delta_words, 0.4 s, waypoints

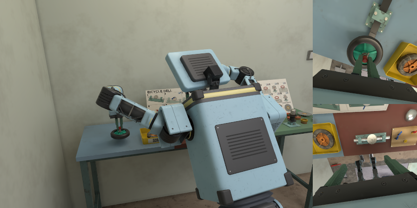R 239 421 1373, 0 100 0, 95 0 32, 110. L -258 555 1336, 0 100 1, 93 0 36, 15. Base. Camera 669, -1 29 96, 100 4 0

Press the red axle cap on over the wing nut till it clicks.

R right 0 L right 1 up 1 near 1 tipaway 0 open 21 B500500500
